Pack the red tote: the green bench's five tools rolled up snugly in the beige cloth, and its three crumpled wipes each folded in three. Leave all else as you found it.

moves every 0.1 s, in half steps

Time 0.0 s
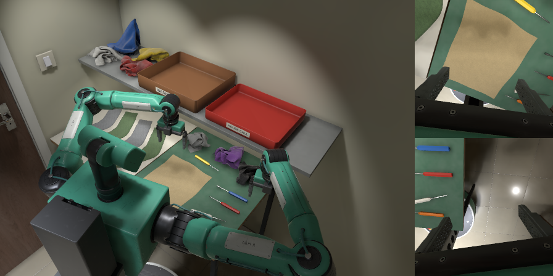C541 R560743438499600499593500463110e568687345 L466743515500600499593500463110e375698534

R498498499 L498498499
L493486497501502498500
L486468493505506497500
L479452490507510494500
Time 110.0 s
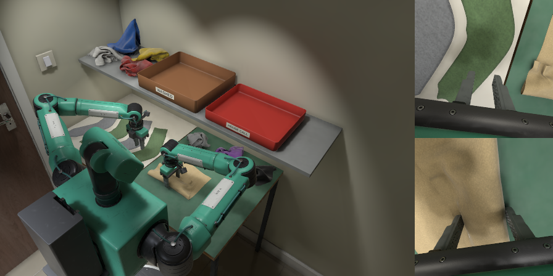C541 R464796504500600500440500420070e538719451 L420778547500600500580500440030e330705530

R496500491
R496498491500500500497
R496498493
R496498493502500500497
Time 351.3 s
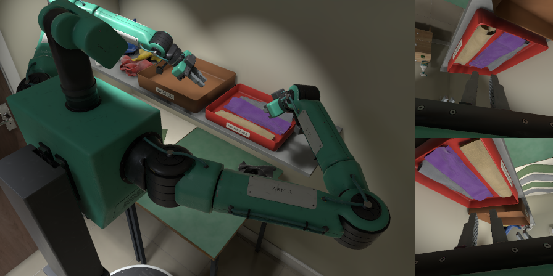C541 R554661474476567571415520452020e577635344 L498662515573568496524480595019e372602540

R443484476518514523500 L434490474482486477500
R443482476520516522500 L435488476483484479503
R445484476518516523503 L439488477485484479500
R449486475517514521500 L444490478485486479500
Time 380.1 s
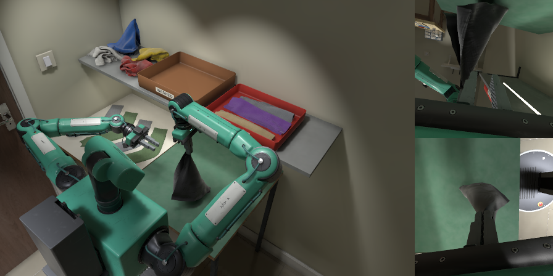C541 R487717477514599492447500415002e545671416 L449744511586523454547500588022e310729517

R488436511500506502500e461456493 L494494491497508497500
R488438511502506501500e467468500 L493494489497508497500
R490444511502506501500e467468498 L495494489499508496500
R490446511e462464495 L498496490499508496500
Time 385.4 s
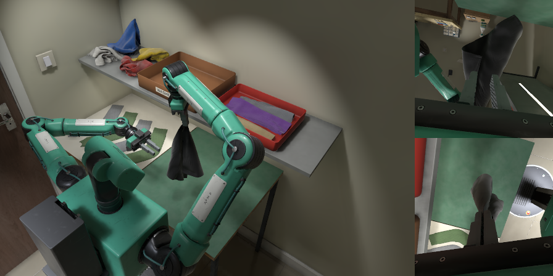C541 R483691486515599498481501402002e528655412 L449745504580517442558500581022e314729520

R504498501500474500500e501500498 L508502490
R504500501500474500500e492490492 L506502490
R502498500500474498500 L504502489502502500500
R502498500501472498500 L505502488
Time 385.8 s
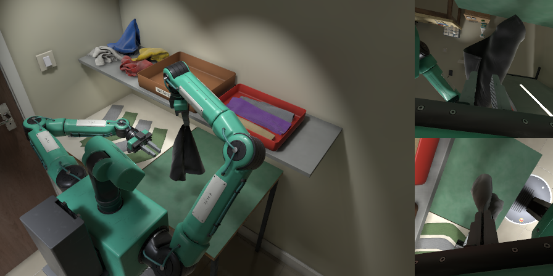C541 R484690487515599501501501400002e528654411 L451746502580517442559500581022e315729521

R504500501502472500500 L508502490
R504498501500474500500 L508502490
R504498501500474500500e505506505 L505502488
R502498501500474500500 L504504489
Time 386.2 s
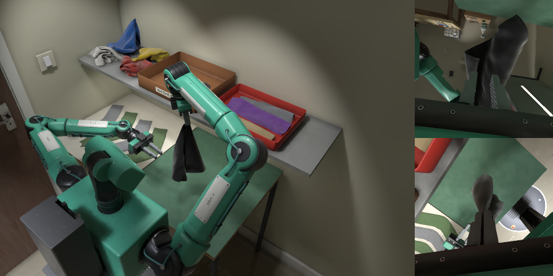C541 R485691488515599504521501402002e531656412 L452747501579517442559500581022e316729522

R502498500500474498500 L504504489500502500500
R504498499500476498500 L506502490
R504498501500476500500 L506502490
R504498501500476500500 L505502488
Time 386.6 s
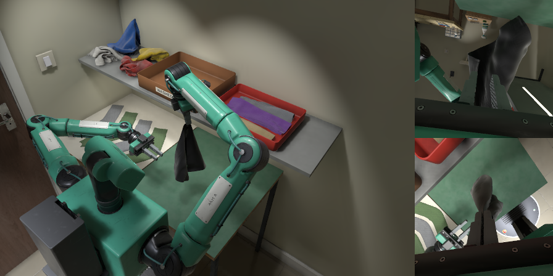C541 R486691489515599507540500408002e533658413 L453748499579517441560500580022e318729523

R502498500502478500500 L506500490
R502500500502480500500 L504500491
R502500500500480500500 L504502491
R502498500500480500500 L504502493
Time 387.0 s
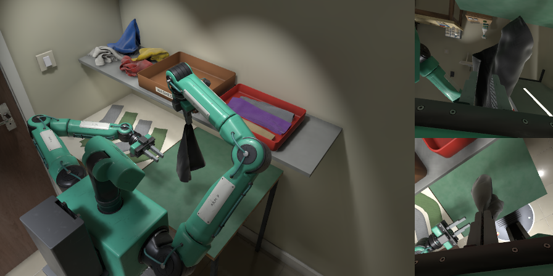C541 R486691490513599509554501416002e535660413 L454748497579517441560500580022e319729524

R502498500500482498500 L504500493500502500500
R501498498500484498500 L504500493
R501498498500486500500 L503500493
hold
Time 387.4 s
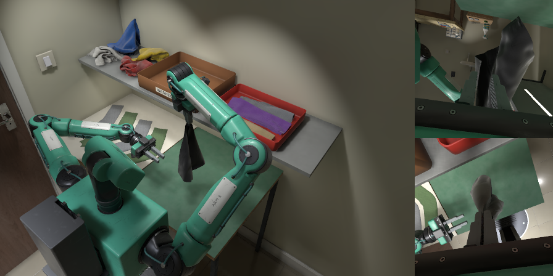C541 R486691490513599511564500423002e536661414 L455749496578517440561500580022e320729525

Re500498498 L501500496
hold
hold
hold
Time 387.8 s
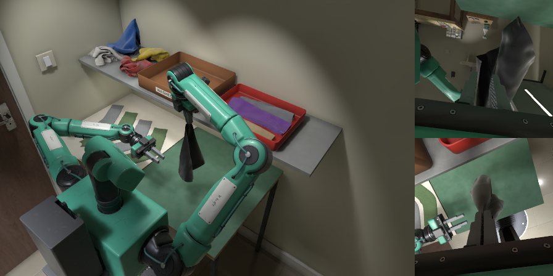C541 R486691490513599511565500424002e536661414 L455749496578517440561500580022e320729525

hold
hold
hold
hold
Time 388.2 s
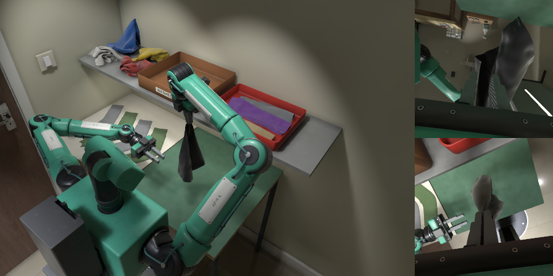C541 R486691490513599511565500424002e536661414 L455749496578517440561500580022e320729525

hold
hold
hold
hold
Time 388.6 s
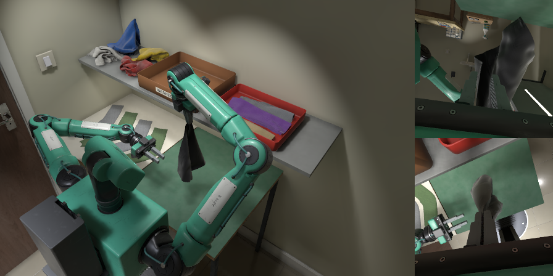C541 R486691490513599511565500424002e536661414 L455749496578517440561500580022e320729525

hold
L508498492500502500500
L518498488500506500500
L525498486500508498500
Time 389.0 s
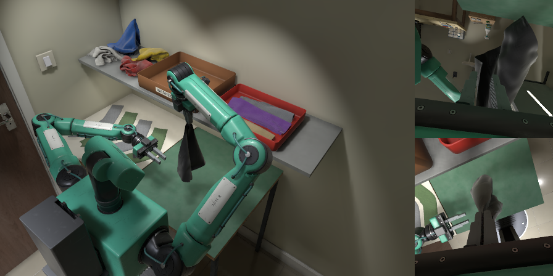C541 R486691490513599511565500424002e536661414 L458749495577517438563500578022e322729527

L527498483500508498500
L526498480500510500500e541490525
L527498477500510500500
R499498496502498500500 L529498477500510500500
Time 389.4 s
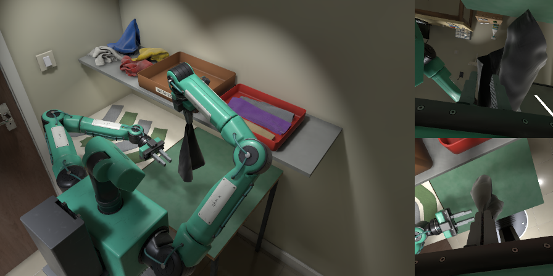C541 R486691490513599511565500424002e536661414 L464749491572516433568500573022e331728532

L529498475500512498500
R501498496500500500500 L529498473500510498500
R501498498 L529498475498508500500
L527500473498506500500
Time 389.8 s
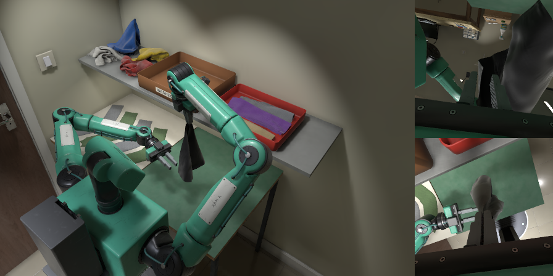C541 R487690490513599511565500424002e536661414 L470749486567515427574501568022e341728537

L524502472500504498500
L522502472
L521502475500502498500
L517502475
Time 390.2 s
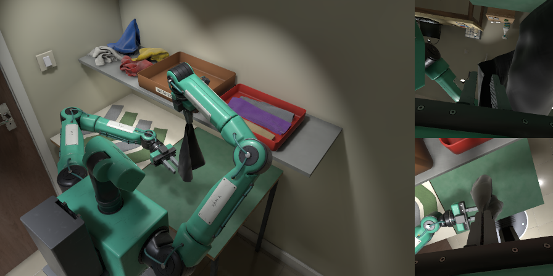C541 R486690490513599511565500424002e536661414 L475750480565514426575500566022e348730540

L513502478500502500500
L507502486
hold
L500498498
hold
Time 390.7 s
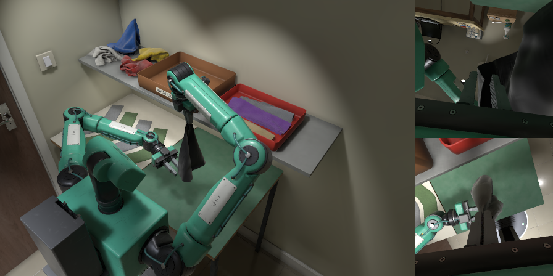C541 R486691490513599511565500424002e536661414 L476750478565514425576500566022e351730541

L500498498500500500496
hold
L501498496
L501498496500500500494
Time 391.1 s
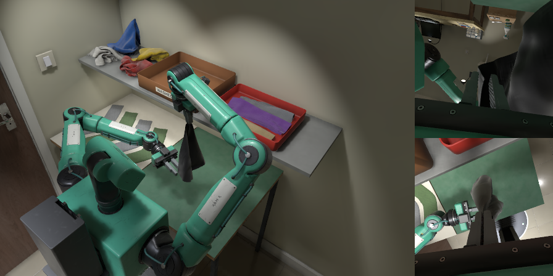C541 R486691490513599511565500424002e536661414 L476750478565514425576500566018e351730541

hold
L501500498500500500496
hold
L501498496
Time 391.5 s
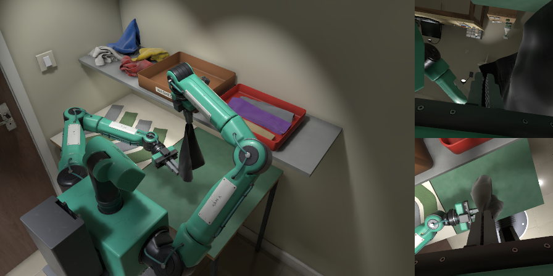C541 R486691490513599511565500424002e536661414 L476750478565513425576500565007e351730541

L501498496500500500493
hold
hold
L501498498
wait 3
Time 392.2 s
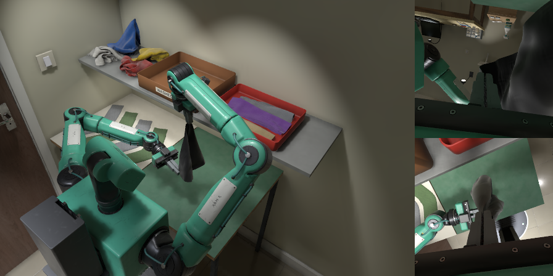C541 R486691490513599511565500424002e536661414 L477750478565513425576500565002e351730541

hold
R503500493 L496500501503500503500e500484500
R504502491e507500496 L491500506507498504500
R505502488502498500500 L488502509510498506500
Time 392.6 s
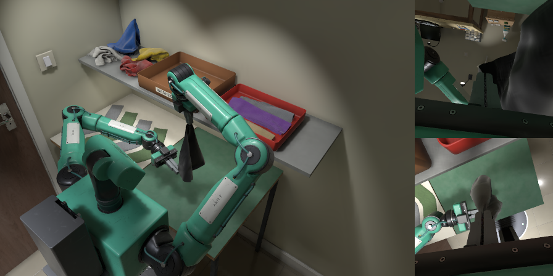C541 R487691489513599511565500424002e537660413 L475751479565517426575500566002e350728541

R507502488 L486502510508498506500
R507498488500498500500 L486496511510496508500e486466493
R507502488500498500500 L485498514511496510500e484462492
R509504488500496500500 L483498514512496509500e485464489
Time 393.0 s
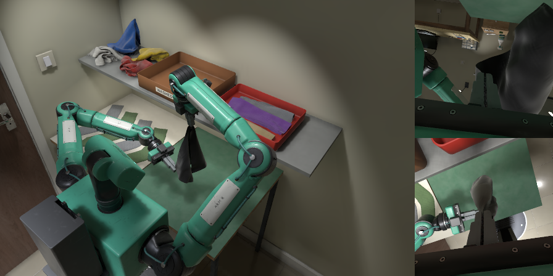C541 R489692487513598512566500425002e539661411 L472751483566526429573500568002e346722539

R511504487 L483498514512496509500
R511502485502498500500 L481492517513496511500
R510504483501498498500 L481492517515496511500
R510504483501498498500 L481490515515496513500
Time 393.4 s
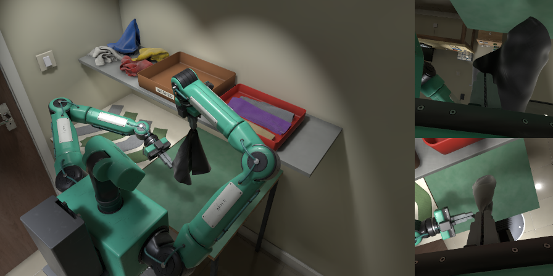C541 R491693485514598513568500427002e541662409 L468750487565539435571498570002e341714536

R510504483500496500500 L479488517515494513500
R512504483500496500500 L480484519517494512500
R512504483502496500500 L480480519517494512500
R512504483 L482478519518494514500e488458482
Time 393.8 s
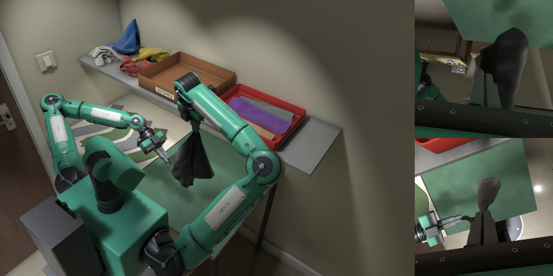C541 R493694482513598514570501429002e544663406 L463746492564552443568496573002e337707532

R512504481500498500500 L481476517516494515500e492458481
R514504480500496498500 L483474516518494514500e493458481
R514506482 L483470516518494514500
R514506482502496500500 L485466516518494514500
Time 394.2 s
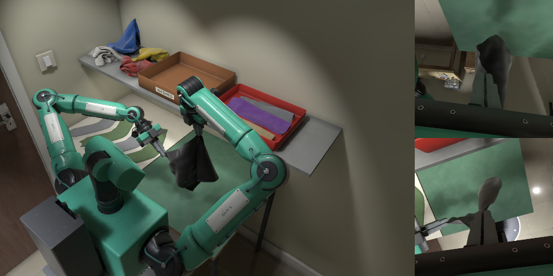C541 R496696479514598514572500430002e547665403 L459740496560566454565494575002e334698527

R514504482502496500500 L487466513518494514500
R514504480502496500500 L488464511518496514500
R512504481 L488462511518494514500
R512506481500496500500 L492460510518494514500
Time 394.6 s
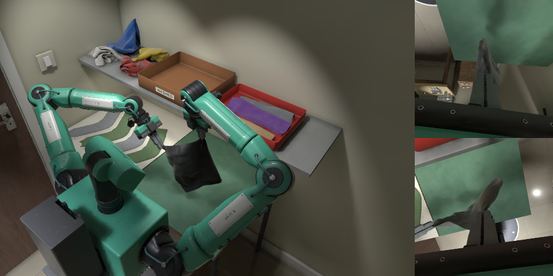C541 R499697475514598516573501432002e551667399 L456732499553577466563491577002e334690524

R512506483500496498500e510504483 L494458510518494514500e517466492
R514504482501496498500 L496456507518494514500e521466491
R512504483 L497456505518494514500
R512504483502496500500 L500456502518494514500
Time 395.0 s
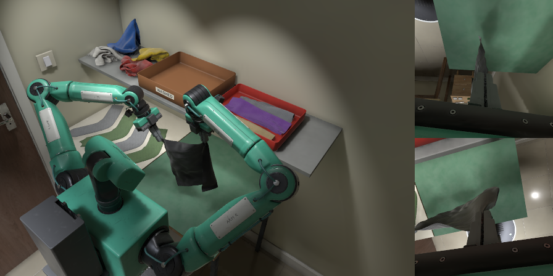C541 R502698472514598517575500434002e553668395 L456723501545586479561487578002e337681521

R512504483 L502456501517496512500e526462488
R512504483500498500500 L502456500515496513500e530472495
R510504483500496500500 L504458499515494513500
R509504486 L506458499515494511500
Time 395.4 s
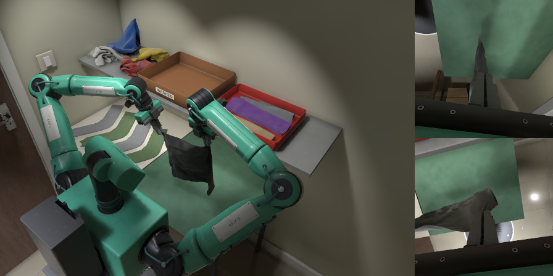C541 R505700469514598517577500436002e556670392 L456714502537592491559484579002e343673518

R511504485502498500500 L507458496515496511500
R509504486501498498500 L507460496513496511500e535468490
R509504486500496498500 L509464494512496509500e536478498
R507504488 L509466496512496509500e534478494
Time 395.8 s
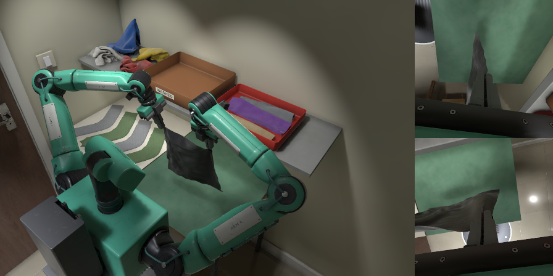C541 R507701466514597518578500438002e558671389 L458705501530595501558480579002e350666515

R507504488500498500500 L509468496511496510500e531472484
R507502488502498500500 L508470492510496508500
R505500488 L508472492510496506500
R504500491500498500500 L507474494510498506500
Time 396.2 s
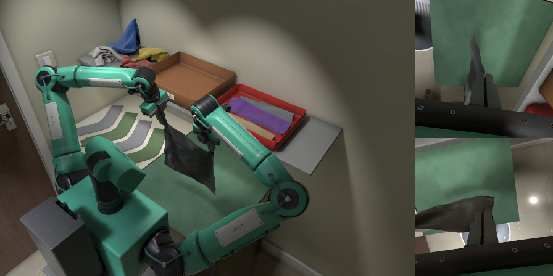C541 R508701464514597519579500439002e559673386 L461699501524597509557478579002e356660511

R503502493 L505480497507498504500e524490498
L503488497e516500507
R500498498
L498498499500500500500
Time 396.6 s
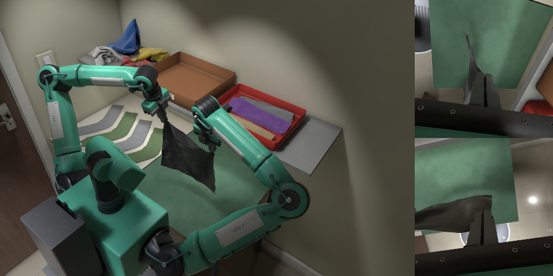C541 R509702464514597519579500439002e560673386 L461697500523597511557477579002e359659511

hold
hold
hold
hold
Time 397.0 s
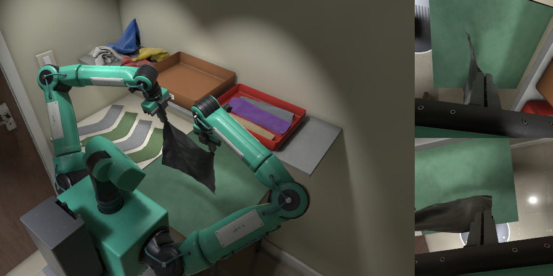C541 R509702464514597519579500439002e560673386 L461697500522597511557477579002e359659511

hold
hold
hold
hold
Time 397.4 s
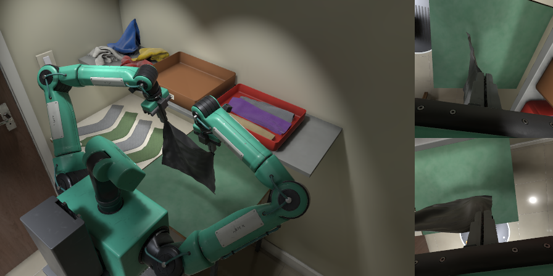C541 R509702464514597519579500439002e560673386 L461697500522597511557478579002e359659511

hold
hold
hold
hold
hold
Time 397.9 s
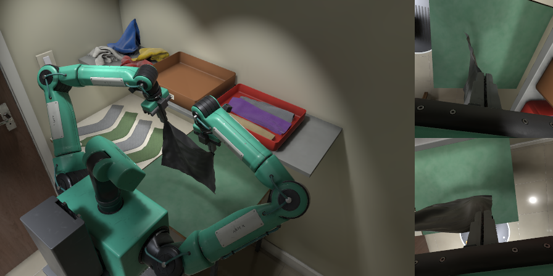C541 R509702464514597519579500439002e560673386 L461697500522597511557477579002e359659511

R500496498 L500496498
R500490498e500490498 L500490498e504490499
R498482499e500482498 L499482496e502482501
R497476497e502476501 L497476497e502476501
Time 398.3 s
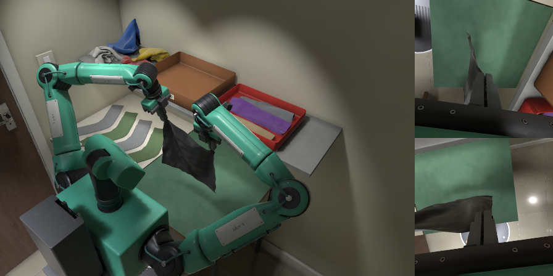C541 R509699464514597519579500439002e560671385 L461694500522597511557477579002e359657511

R498470499e502474501 L498470499e502470501
R500464498e502466501 L498464499e502464501
R500458498e502462501 L500458498e505460503
R500452498e500458502 L500452498e504458501
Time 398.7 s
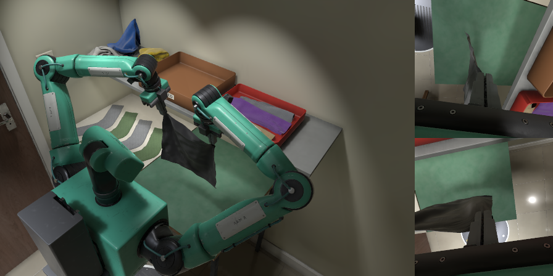C541 R509691464514597519579500439002e560663385 L461686500522597511557478579002e359649511

R498448499e499458502 L500448498e504458499
R497452497e499460502 L498450499e504460499
R499458496e500462502 L498456499e504462501
R500460498e502462501 L500460498e503462503
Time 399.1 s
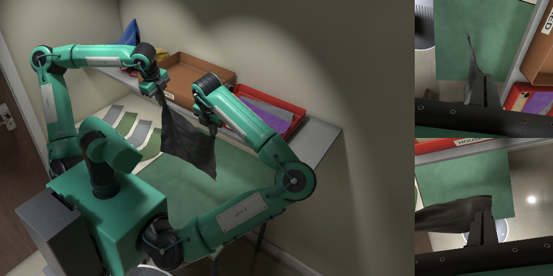C541 R509680464514597519579500439002e559654385 L461676500522597511557477579002e359640511

R500458498e500460502 L500458498e502460501
R500460498e500462502 L497460497e502460501
R498458499e500462502 L497460497e502460501
R498456499e500462502 L500456498e504460501
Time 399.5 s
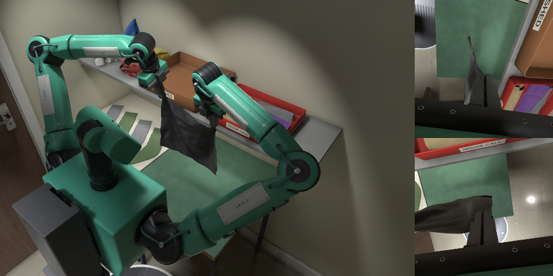C541 R509671464514597519579500439002e559645385 L461667500522597511557477579002e359631511

R498458499e500462502 L500458498e504460501
R499462496e502464501 L498462499e503462503
R499458496e502462501 L498458499e502460501
R500458498e500460502 L500458498e504460501
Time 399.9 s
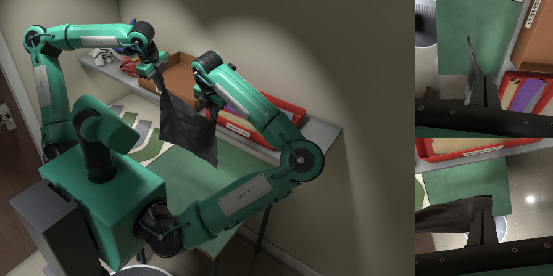C541 R509662464514597519579500439002e560636385 L461658500522597511557477579002e359622511

R498460499e500460502 L499460496e504460501
R498460499e502462501 L497460497e503460503
R500456498e502460501 L498456499e502458501
R499454496e500460502 L500454498e504458501
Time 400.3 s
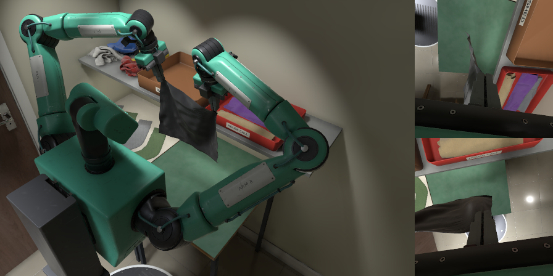C541 R509653464514597519579500439002e560627385 L461649500522597511557478579002e359613511

R497456497e500460502 L500456498e504460501
R498458499e500462502 L498458499e504460501
R500460498e500462502 L498460499e502460501
R500460498e502462501 L497460497e503460503
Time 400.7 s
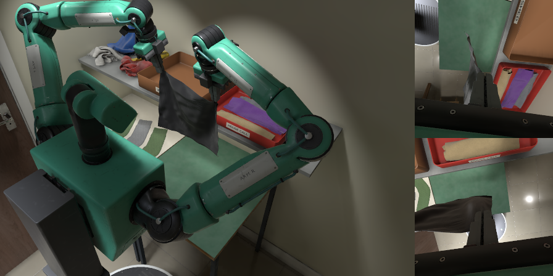C541 R509644464514597519579500439002e559618385 L461640500522597511557478579002e359604510

R498458499e502460501 L499458496e505458503
R497456497e500458502 L500454498e504458501
R499458496e500460502 L500456498e504458501
R499458496e502462501 L497458497e502460501
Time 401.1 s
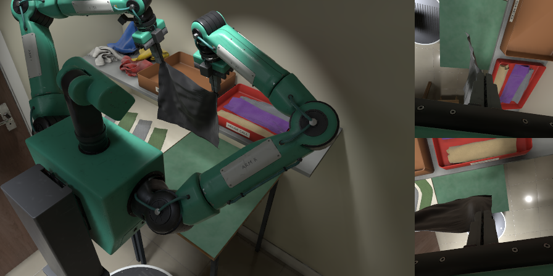C541 R509635464514597519579500439002e560609385 L461631500522597511557478579002e359595511

R498456499e500460502 L497458497e502460501
R498456499e500460502 L498456499e504460501
R498458499e500462502 L498456499e504460501
R500460498e502464501 L500460498e504460501
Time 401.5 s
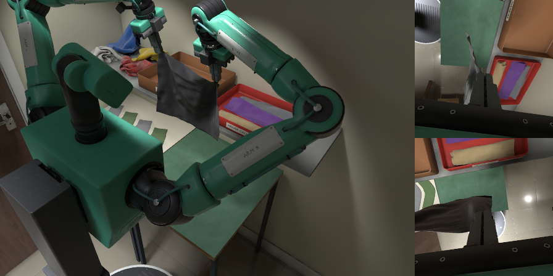C541 R509626464514597519579500439002e559600385 L461622500522597511557478579002e359586511

R499460496e502462501 L499460496e505460503
R499456496e500460502 L499456496e505458503
R498456499e500460502 L498456499e504458501
R498458499e500460502 L498458499e504460501
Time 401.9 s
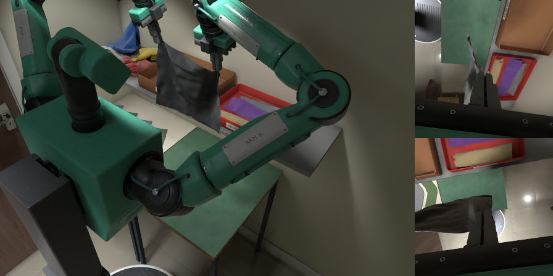C541 R509617464514597519579500439002e559591385 L461613500522597511557478579002e359576511

R497460497e500462502 L498460499e505460503
R497458497e502462501 L497458497e504460501
R500458498e502462501 L499460496e504460501
R500464498e502464501 L499464496e505460503
